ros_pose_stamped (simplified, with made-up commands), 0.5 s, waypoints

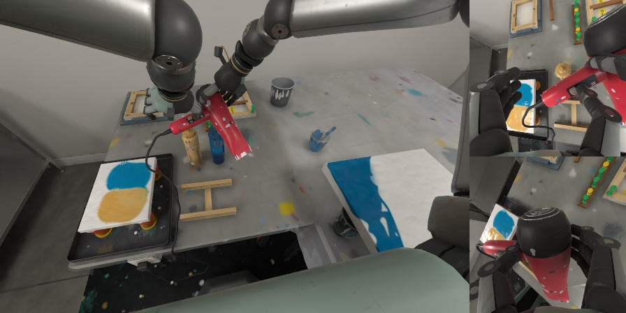R 643 -46 301, 29 49 -82, 54 -79 -28, 71, tips 0 -47 145, 23 41 146, 0 42 147, -23 42 147. L 578 70 326, 58 19 -79, -9 -95 -30, 93, tips 0 58 144, 23 -52 147, 0 -52 147, -23 -53 147. Base. Camera 130 -15 647, 62 -12 -78, -19 -98 0
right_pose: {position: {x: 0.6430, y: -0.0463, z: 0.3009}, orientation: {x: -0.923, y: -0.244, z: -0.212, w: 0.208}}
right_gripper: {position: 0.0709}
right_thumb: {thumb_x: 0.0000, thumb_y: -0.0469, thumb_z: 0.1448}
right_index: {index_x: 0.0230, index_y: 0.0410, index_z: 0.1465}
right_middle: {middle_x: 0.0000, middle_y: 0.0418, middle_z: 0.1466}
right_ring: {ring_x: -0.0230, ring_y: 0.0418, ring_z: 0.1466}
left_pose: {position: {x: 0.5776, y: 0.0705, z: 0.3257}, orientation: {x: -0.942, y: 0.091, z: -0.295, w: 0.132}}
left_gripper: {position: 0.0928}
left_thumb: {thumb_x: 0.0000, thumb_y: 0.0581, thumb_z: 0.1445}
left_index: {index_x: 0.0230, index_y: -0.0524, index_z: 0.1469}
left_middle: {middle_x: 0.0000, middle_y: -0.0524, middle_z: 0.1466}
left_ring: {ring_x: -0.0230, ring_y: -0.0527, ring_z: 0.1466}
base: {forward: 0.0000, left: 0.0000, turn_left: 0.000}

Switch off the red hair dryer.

right_pose: {position: {x: 0.6441, y: -0.0499, z: 0.3030}, orientation: {x: -0.923, y: -0.242, z: -0.209, w: 0.212}}
right_gripper: {position: 0.0563}
right_thumb: {thumb_x: 0.0000, thumb_y: -0.0133, thumb_z: 0.1385}
right_index: {index_x: 0.0230, index_y: 0.0218, index_z: 0.1435}
right_middle: {middle_x: 0.0000, middle_y: 0.0234, middle_z: 0.1436}
right_ring: {ring_x: -0.0230, ring_y: 0.0240, ring_z: 0.1440}
left_pose: {position: {x: 0.5497, y: 0.0599, z: 0.3521}, orientation: {x: -0.942, y: 0.094, z: -0.293, w: 0.137}}
left_gripper: {position: 0.0873}
left_thumb: {thumb_x: 0.0000, thumb_y: 0.0532, thumb_z: 0.1452}
left_index: {index_x: 0.0230, index_y: -0.0527, index_z: 0.1469}
left_middle: {middle_x: 0.0000, middle_y: -0.0527, middle_z: 0.1466}
left_ring: {ring_x: -0.0230, ring_y: -0.0530, ring_z: 0.1466}
base: {forward: 0.0000, left: -0.0001, turn_left: 0.000}
